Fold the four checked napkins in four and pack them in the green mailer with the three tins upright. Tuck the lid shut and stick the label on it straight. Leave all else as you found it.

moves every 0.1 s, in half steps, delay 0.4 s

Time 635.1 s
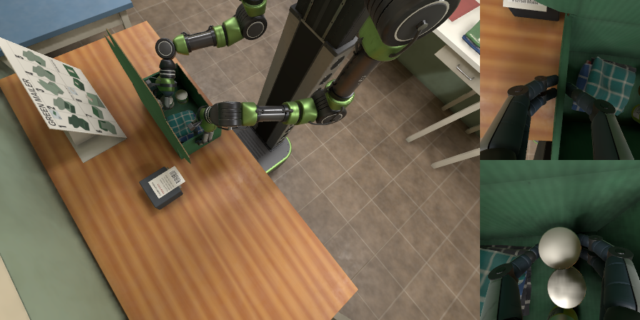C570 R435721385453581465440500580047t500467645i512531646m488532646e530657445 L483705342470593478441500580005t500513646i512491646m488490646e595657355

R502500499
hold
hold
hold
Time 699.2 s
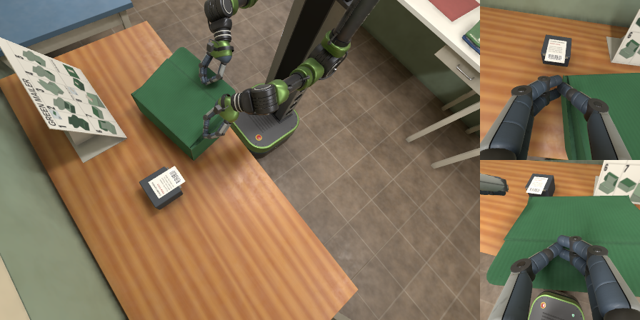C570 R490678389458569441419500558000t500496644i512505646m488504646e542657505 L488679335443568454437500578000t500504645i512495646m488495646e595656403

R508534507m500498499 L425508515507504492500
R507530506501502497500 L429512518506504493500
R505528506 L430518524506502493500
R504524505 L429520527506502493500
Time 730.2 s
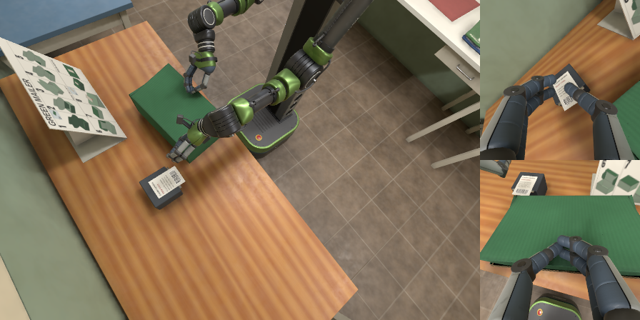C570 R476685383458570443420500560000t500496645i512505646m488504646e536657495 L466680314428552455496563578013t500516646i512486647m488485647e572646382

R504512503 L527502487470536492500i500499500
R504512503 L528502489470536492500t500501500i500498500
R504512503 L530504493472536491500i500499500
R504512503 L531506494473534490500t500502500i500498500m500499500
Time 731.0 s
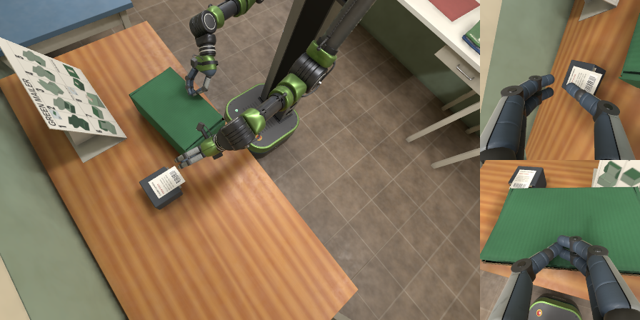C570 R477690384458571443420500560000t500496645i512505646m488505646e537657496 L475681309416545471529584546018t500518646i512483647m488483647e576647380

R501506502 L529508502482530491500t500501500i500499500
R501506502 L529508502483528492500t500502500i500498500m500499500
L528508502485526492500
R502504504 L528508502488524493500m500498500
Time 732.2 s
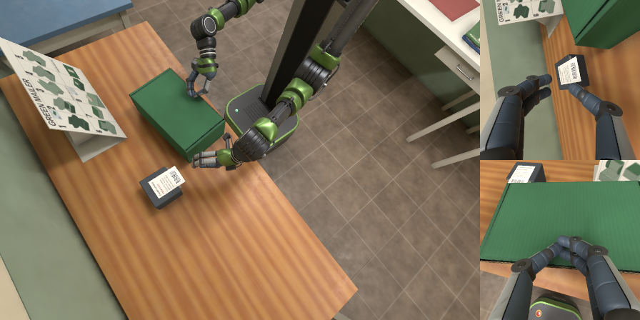C570 R477693384458571443420500560000t500496645i512505646m488504646e537657497 L488686309415552496552585504026t500522646i512479647m488479647e580647378

R501500502
R501502502
hold
R501504502
hold
R501500502
R501490502
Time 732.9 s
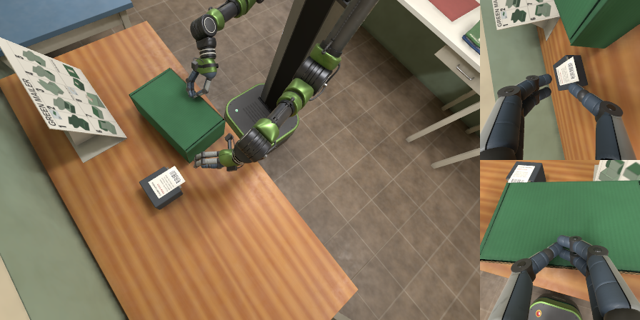C570 R477693384458571443420500560000t500496645i512505646m488504646e537657497 L489686309415553498553585502026t500522646i512479647m488479647e580647378

R500480504
R498470505
R496468506
R490470507500498500500
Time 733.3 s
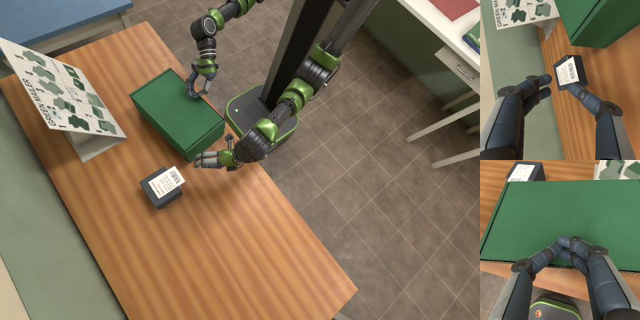C570 R477694384458571443420500560000t500496645i512505646m488504646e537657497 L489686309415553498553585502026t500522646i512479647m488479647e580647378

R482476509500494500500
R468480511502486499500
R453484513502480499500
R439484516502474499500
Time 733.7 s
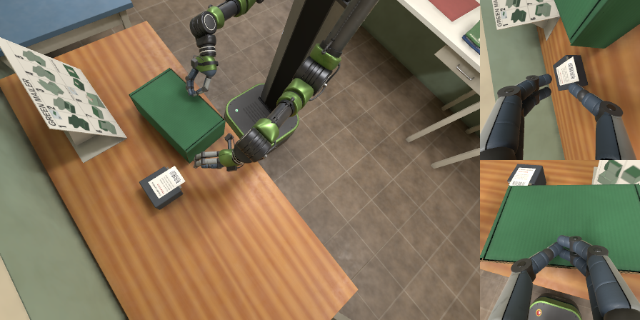C570 R477690384458571443420500560000t500496645i512505646m488504646e537657496 L489686309415553498553585502026t500522646i512479647m488479647e580647378

R429486518503470501500
R422486517504466500500
R417488517504462500500
R416488518504462498500
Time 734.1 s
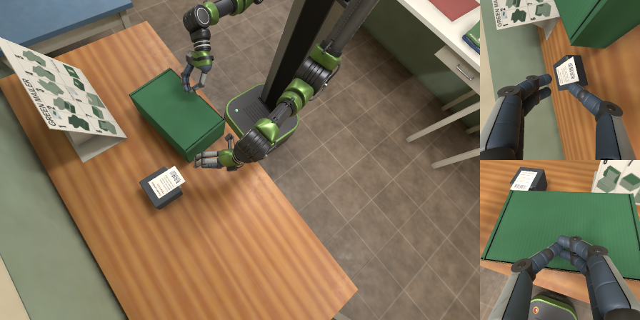C570 R471687386463571440415500553000t500496645i512505646m488504646e533657492 L489686309415553498553585502026t500522646i512479647m488479647e580647378

R416488518504462498500
R422490517504466498500
R430490515504468498500
R442492514504474498500
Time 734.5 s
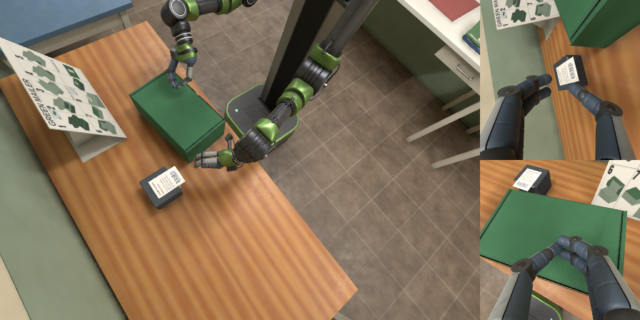C570 R458685388475572435406499535000t500496645i512505646m488504646e520654484 L489686309415553498553585502026t500522646i512479647m488479647e580647378

R454492511502480499500
R474494506502488499500
hold
hold
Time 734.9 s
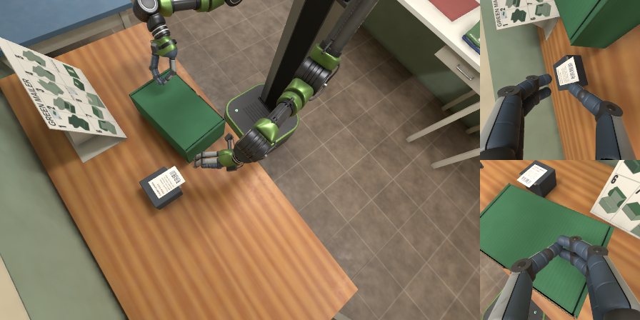C570 R446683391489574433401500516000t500496645i512505646m488504646e505648478 L488686309415553498553585502026t500522646i512479647m488479647e580647378

R501498502
hold
hold
L501500502
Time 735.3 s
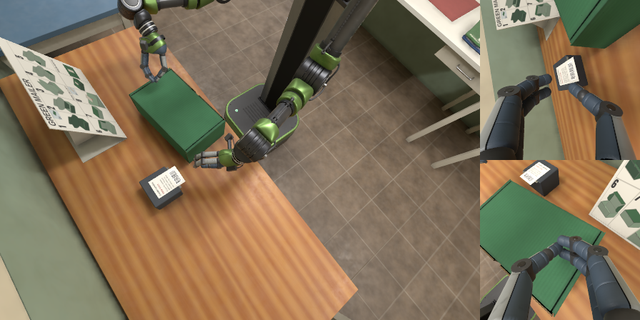C570 R441683392495574433400501509000t500496645i512505646m488504646e500645476 L488686309415553498553585502026t500522646i512479647m488479647e580647378

Re496506497 L501506502e498506496
Re496514497 L503514501e498514496
R504496503e496524497 L503524501e498526496
Re494532496 L503532501e498534496
R501496502e494538496 L501540502e496540497
Re491542495 L501544502e496546497
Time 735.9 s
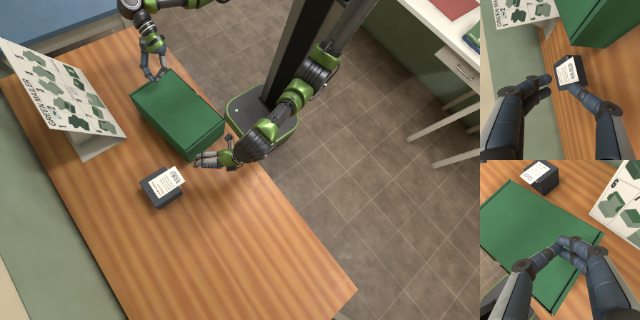C570 R441683392495574433400501509000t500496645i512505646m488504646e500646476 L488686309415553498553585502026t500522646i512479647m488479647e580648378

Re490544494 L501548502e496548497
Re490544494 L501548502e496550497
Re490542494 L501546502e496548497
R503498501e490538494 L501542502e496544497
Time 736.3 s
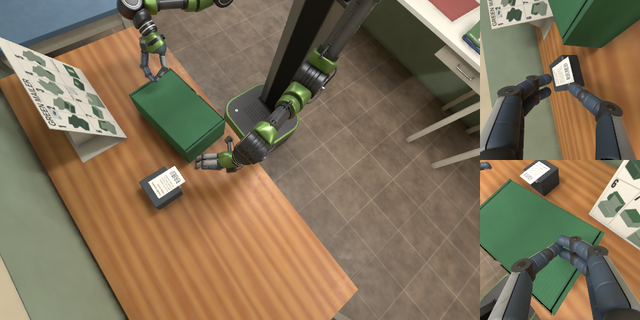C570 R441683392495574433400501509000t500496645i512505646m488504646e500652476 L489692309415553498553585502026t500522646i512479647m488479647e580655378

R503500501e490532494 L501536502e496538497
Re493526494 L501528502e498530496
L503518501e498520496
hold
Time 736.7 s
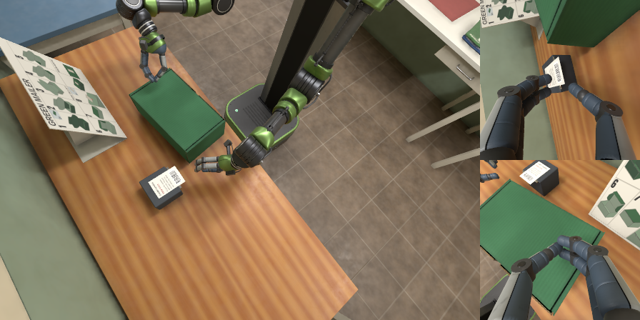C570 R441683392494574433400500509000t500496645i512505646m488504646e499660475 L489701309415553498553585502026t500522646i512479647m488479647e580663378

hold
L501500502
hold
hold
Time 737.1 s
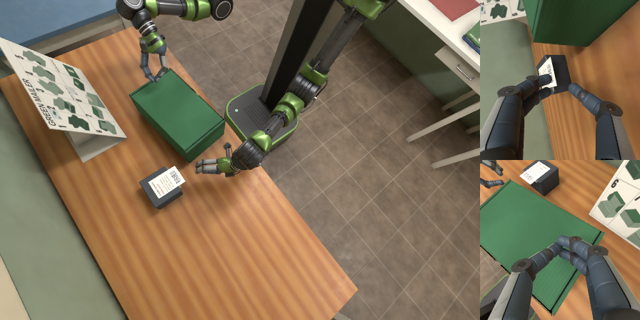C570 R441683392495574433400501509000t500496645i512505646m488504646e498664474 L489705309415553498553585502026t500522646i512479647m488479647e580667378

hold
L496502502498500505500
L491508500497498512500t500499500i500501500m500501500
L487512500496496520500
L484514499497494526500t500498499i500502499m500502499
L479518499498492528500t500499500i500501500m500501500
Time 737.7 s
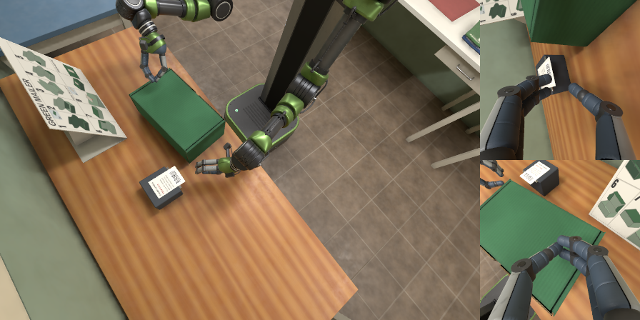C570 R441683392495574433400501509000t500496645i512505646m488504646e498664474 L488706309415553498553585502026t500522646i512479647m488479647e580667378

L478520500497492530500
L475518499498490532500t500496499i500503499m500503499
L475520499498490532500t500499500i500501500m500501500
L472518498497492530500t500497499i500503499m500503499
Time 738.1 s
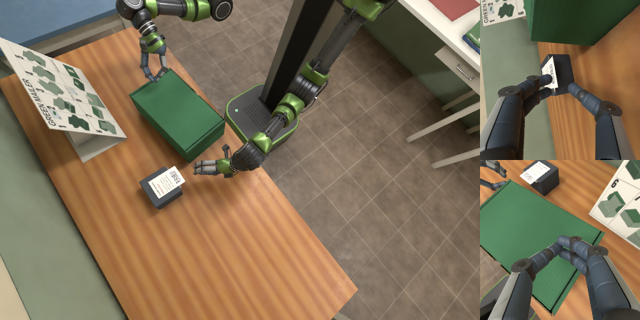C570 R441683392495574433400501509000t500496645i512505646m488504646e498664474 L485708308409541494541591502023t500521645i512480646m488481647e582669380

L472516498496492529500t500501500i500499500m500499500
L470514497497494526500t500497499i500502499m500502499
L470512497497494521500t500500501i500501501m500501501
L469508495497494517500t500498500i500502500m500502500
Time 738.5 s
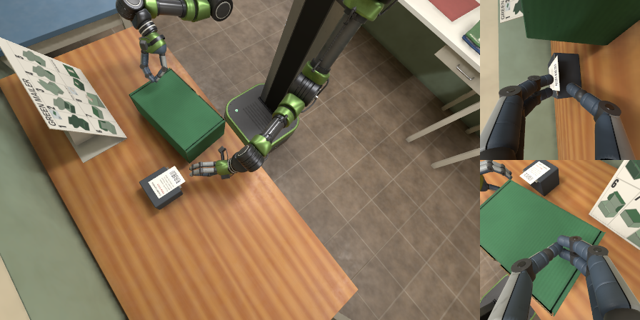C570 R441683392495574433400501509000t500496645i512505646m488504646e498664474 L480711308404524489524597502020t500519645i512482646m488482646e583669382

L467506496498494514500t500500501i500501501m500501501
L464504495499494512500
L464502495500494509500
L467502496499496507500
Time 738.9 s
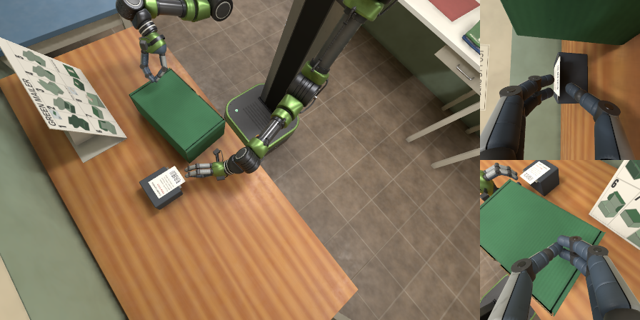C570 R441683392495574433400501509000t500496645i512505646m488504646e498664474 L475713307402511486511599501017t500517645i512483646m488483647e581668380

L472500498
L484500499499498503500
L493498499
hold
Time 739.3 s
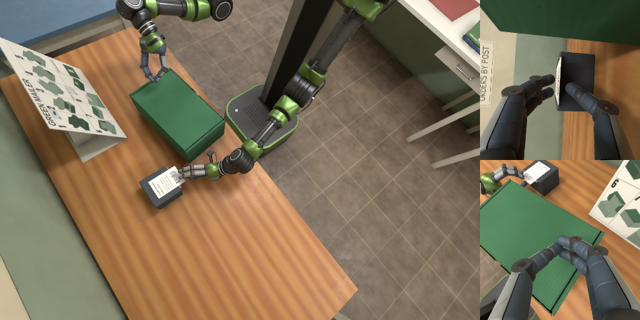C570 R441683392495574433400501509000t500496645i512505646m488504646e498664474 L469714306402505482505600501017t500517646i512484647m488484647e577666378

hold
hold
Lt500498499i500502499m500502499
Lt500494498i500505498m500505498
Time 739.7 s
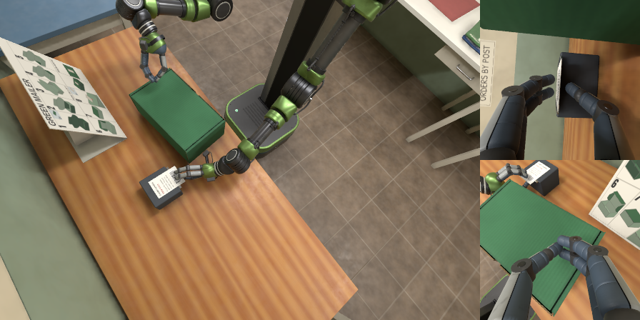C570 R441683392495574433400501509000t500496645i512505646m488504646e498664474 L467714305402504482504600500017t500517646i512484647m488484647e575665377

R501498502 Lt500497499i500502499m500502499
Lt500494498i500505499m500505499
Lt500491497i500507498m500507498
Lt500490496i500508497m500508497
Lt500504502i500497501m500497501
Lt500503502i500499501m500499501
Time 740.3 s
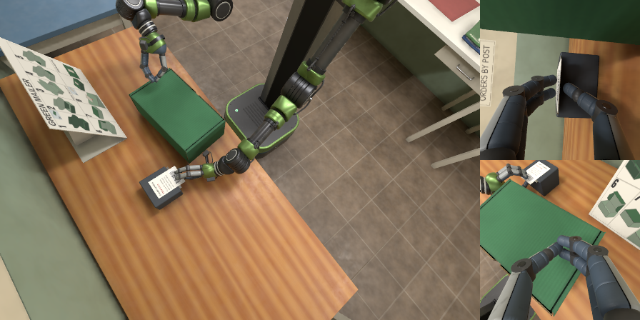C570 R441683392495574433400501509000t500496645i512505646m488504646e498664474 L467714305402504482504600500009t500513644i512487646m488487646e575665377

Lt500499500i500502500m500503500
Lt500494497i500507497m500507497
Lt500492496i500508497m500508497
Lt500494498i500506498
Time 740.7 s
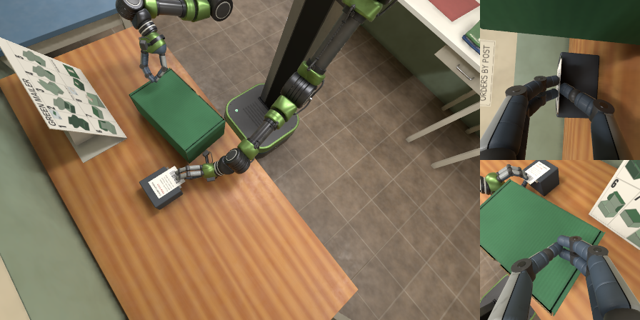C570 R441683392495574433400501509000t500496645i512505646m488504646e498664474 L467714305402504482504600500002t500508643i512489645m488489645e575665377

hold
hold
Li500506498
Lt500494498m500507498
L501498502
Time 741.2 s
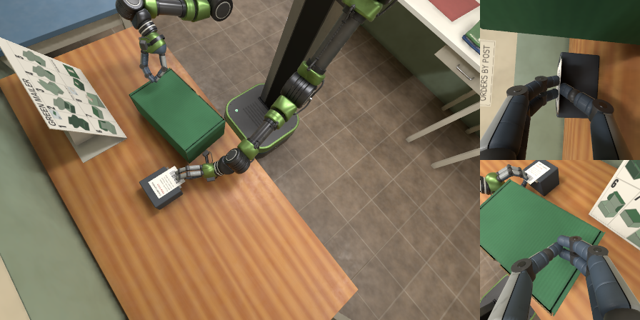C570 R441683392495574433400501509000t500496645i512505646m488504646e498664474 L467714305402504482504600500000t500506642i512492645m488492645e575665377

Li500507498
Lt500494497m500508497
Lt500493497i500508497
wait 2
L502496504
hold
L504494505
L505492506
L508488507
L511484508
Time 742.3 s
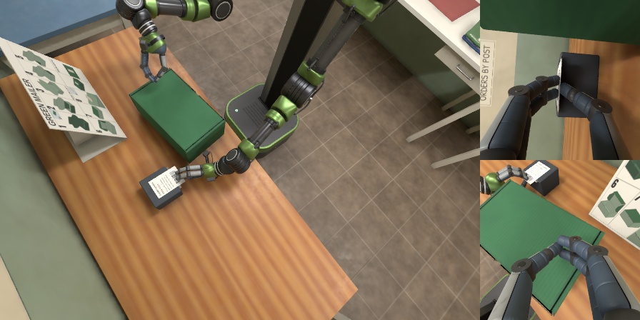C570 R441683392495574433400501509000t500496645i512505646m488504646e498664474 L467714305402504481504600500000t500506643i512493645m488493645e575665377

L511482510
L510478506
L507480506
L506484504
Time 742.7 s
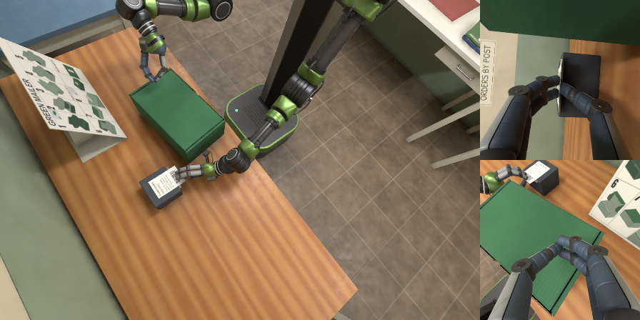C570 R441683392495574433400501509000t500496645i512505646m488504646e498664474 L467713306402504482504600500000t500506643i512493645m488493645e577666378

L504488503
hold
hold
hold
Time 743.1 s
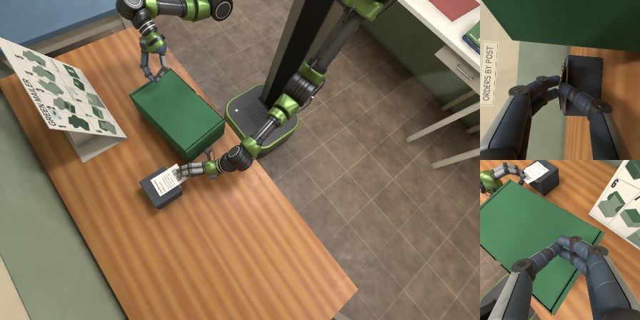C570 R441683392495574433400501509000t500496645i512505646m488504646e498664474 L469710307402504482504600500000t500506643i512493645m488493645e578668380

L504492503
L504484505
L507476506
L508472507
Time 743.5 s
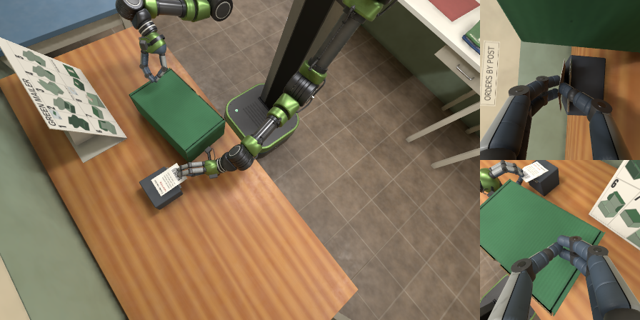C570 R441683392495574433400501509000t500496645i512505646m488504646e498664474 L469709307402504481504600500000t500506643i512493645m488493645e579668381

L510468506
L509464509
L511462508
L509460509
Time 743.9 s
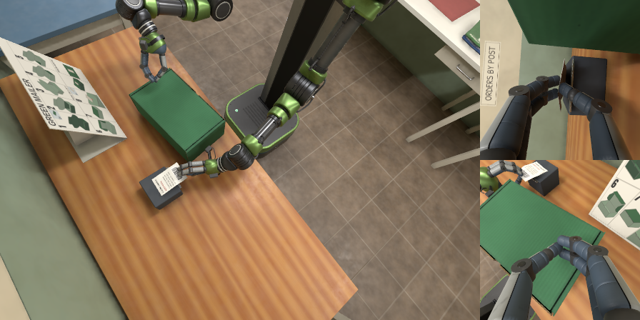C570 R441683392495574433400501509000t500496645i512505646m488504646e498664474 L470707307402504481504600500000t500506643i512493645m488493645e580669382

L509456509
L510454511
L511450515500498500500
L512446516499498498500
